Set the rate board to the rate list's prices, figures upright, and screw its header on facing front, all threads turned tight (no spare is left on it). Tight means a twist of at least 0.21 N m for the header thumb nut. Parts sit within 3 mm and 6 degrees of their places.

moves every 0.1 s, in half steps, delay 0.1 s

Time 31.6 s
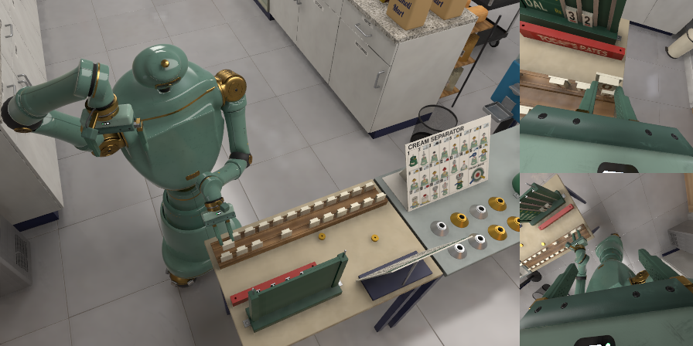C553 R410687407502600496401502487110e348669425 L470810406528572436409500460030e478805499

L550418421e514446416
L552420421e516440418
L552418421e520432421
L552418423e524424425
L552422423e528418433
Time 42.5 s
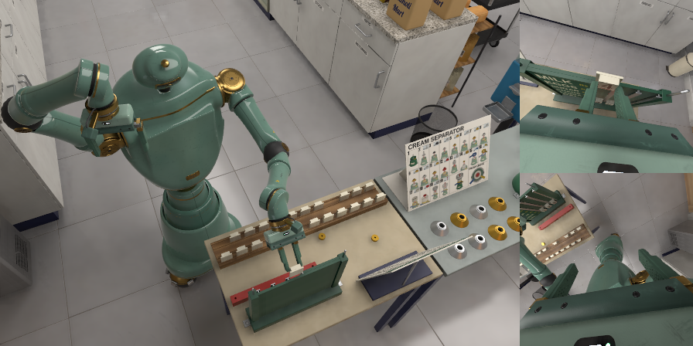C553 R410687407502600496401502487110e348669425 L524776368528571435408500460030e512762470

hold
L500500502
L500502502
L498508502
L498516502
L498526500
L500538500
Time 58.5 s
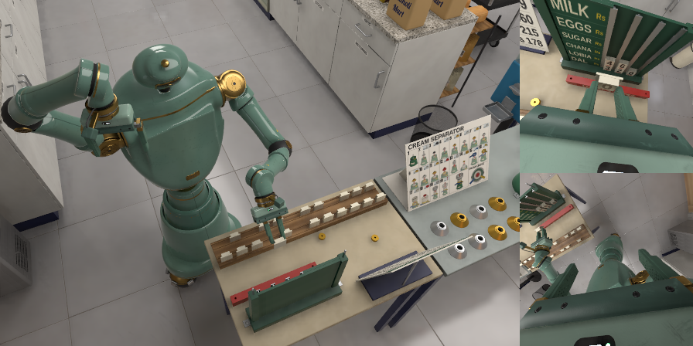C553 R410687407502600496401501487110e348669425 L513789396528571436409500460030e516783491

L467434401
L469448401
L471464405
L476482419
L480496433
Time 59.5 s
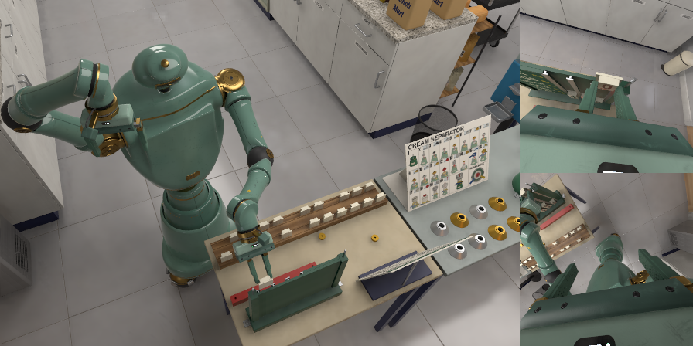C553 R410687407502600496401502487110e348669425 L501776358528571435408500460030e498758461

hold
hold
hold
L500500502
L500502502
L500508500
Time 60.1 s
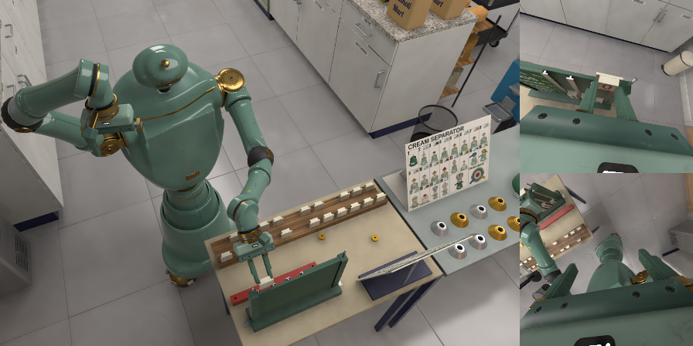C553 R410687407502600496401502487110e348669425 L501776358528571435408500460030e498759461

L498516500500500502500
L498528500
L498538500e504514508
L498556502e504520510
L500574504e498528512
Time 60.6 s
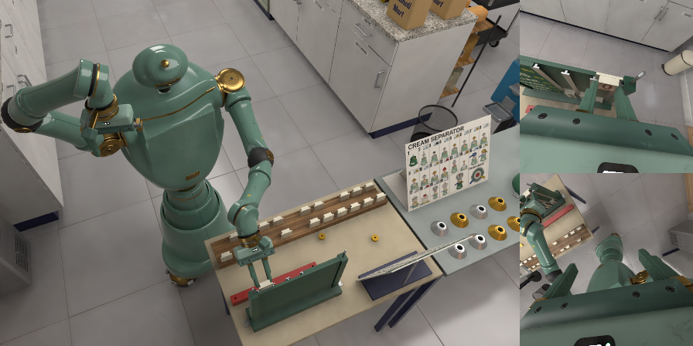C553 R410687407502600496401502487110e348669425 L501784358528571435408499460030e498761462

L500588504e494534514
L498592504e492532512
L498596502e488530510
L498594502500500500500e484526506
L498584502e482520504
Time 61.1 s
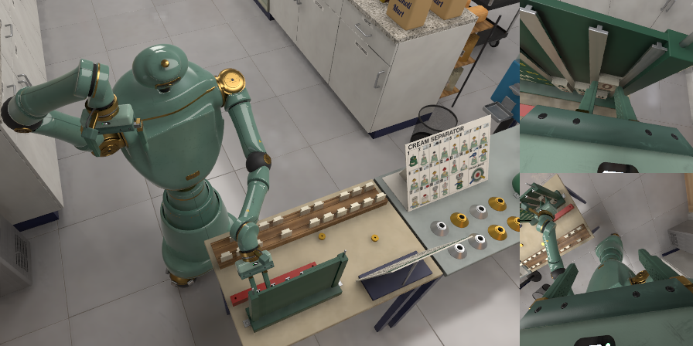C553 R410687407502600496401502487110e348669425 L501809358528571436408499460030e496769465

L498574504e482514502
L498550502e484506498
L498530504
L498512502
L498506504502500500512
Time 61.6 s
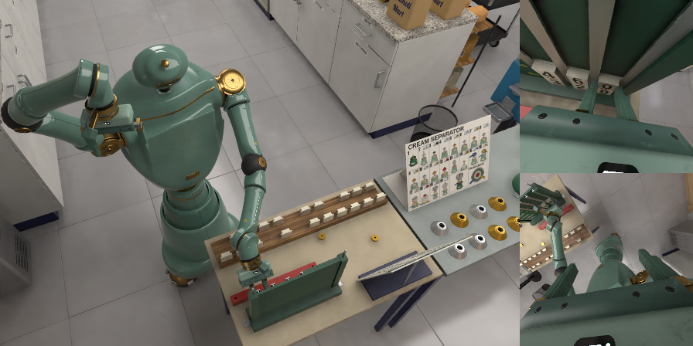C553 R410687407502600496401502487110e348669425 L501824359528571435408500460030e492772465

hold
hold
hold
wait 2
L492492518
L487488544
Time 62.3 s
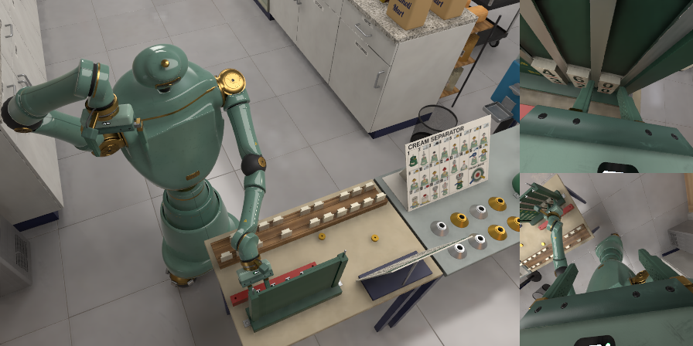C553 R410687407502600496401502487110e348669425 L501824359528571436408500460042e492772465

L492488580
L497490608
L503492626e559564602
L506496630e553550607
L506498630e543542607
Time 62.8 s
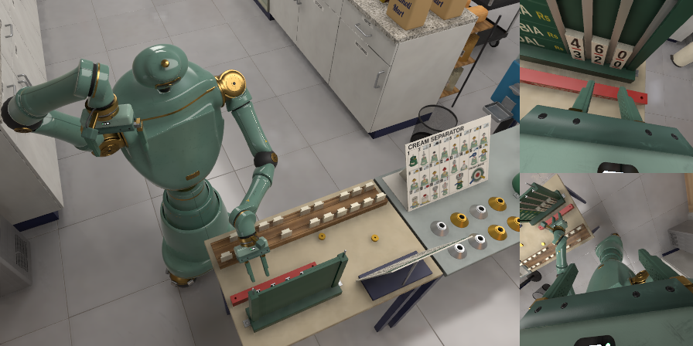C553 R410687407502600496401502487110e348669425 L498821378528571435408500460042e505788486

L508498634e537534611
L508498632e535524611
L508498632e531512613
L508500634e531500617
L508500628e529488617
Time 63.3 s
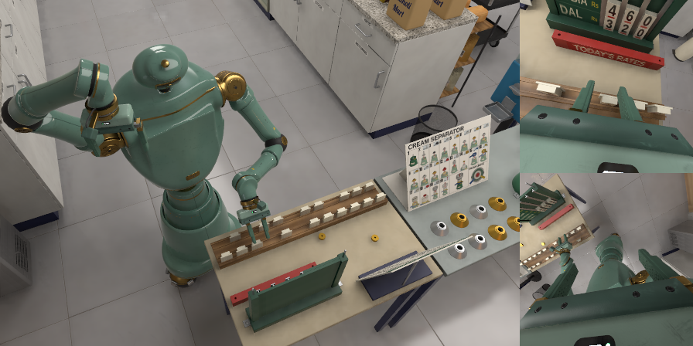C553 R410687407502600496401502487110e348669425 L500820418528571435408500460042e515796516

L507518602e521484597
L504540568e512486570
L501542534
L502532510
L500520502
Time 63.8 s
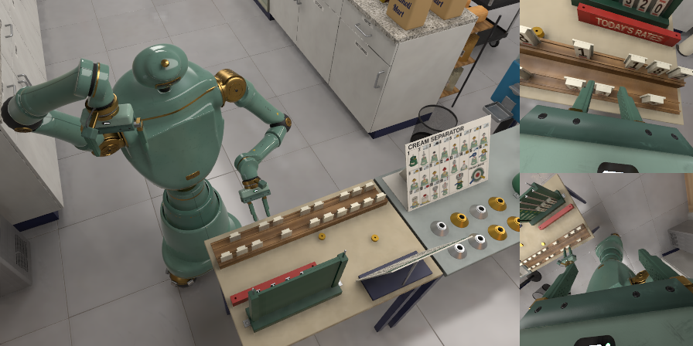C553 R410687407502600496401502487110e348669425 L500825441529571435408500460042e519793539

hold
L500500502
hold
L500500500
hold
L500500500
L500514500
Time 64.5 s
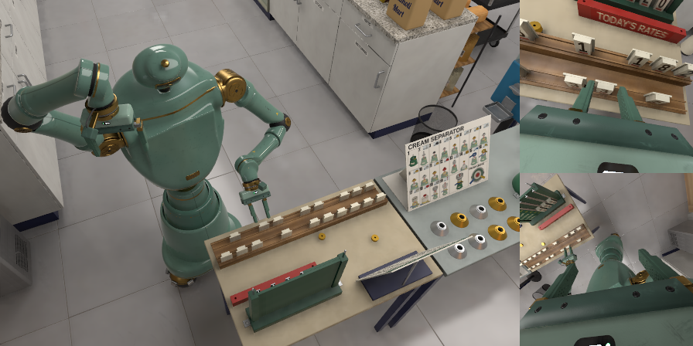C553 R410687407502600496401502487110e348669425 L501828441529571435408500460042e519793540

L500530500
L500536500
L502536500
L500524502
L500508502
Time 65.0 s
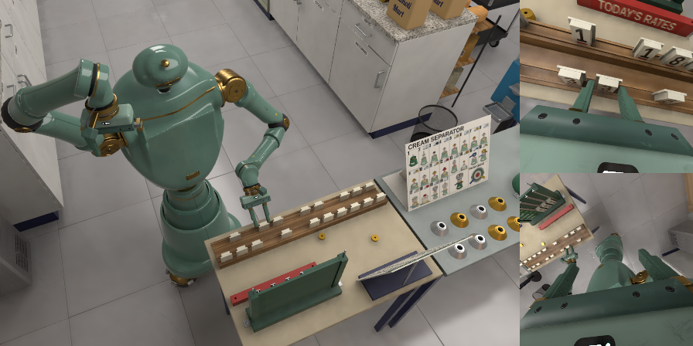C553 R410687407502600496401502487110e348669425 L501836441529571435408501460042e518794540

hold
hold
L500498500500500500477
hold
hold
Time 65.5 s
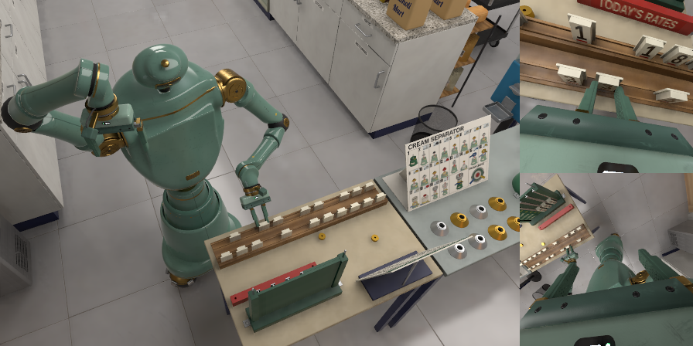C553 R410687407502600496401502487110e348669425 L501837441529571435408500460031e518794541

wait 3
L500480500
L502458496
L507436476e513494470
L515416450e514494442
L522412427e510496420
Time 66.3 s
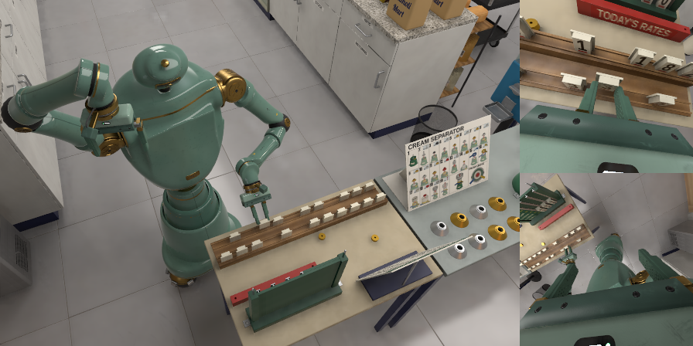C553 R410687407502600496401502487110e348669425 L502828439529571435408500460030e519794538

L524418415e506492410
L526418411e505486404
L526420411e503478404
L528420411
L528418411
